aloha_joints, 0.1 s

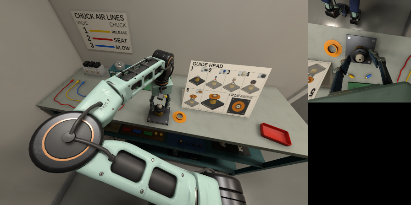R joints -100 63 -98 113 62 87 134, 357 259 92, 0 0 -100, -52 86 0, 70. Torso joints 315. Base. Camera -7 161 567, 61 22 -76, 34 -94 0
[-1.738, 1.102, -1.718, 1.980, 1.086, 1.511, 2.334, 0.50, 0.315, 0.000, 0.000, 0.000]

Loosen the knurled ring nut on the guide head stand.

[-1.738, 1.102, -1.717, 1.980, 1.086, 1.511, 2.335, 0.28, 0.315, 0.000, 0.000, 0.000]
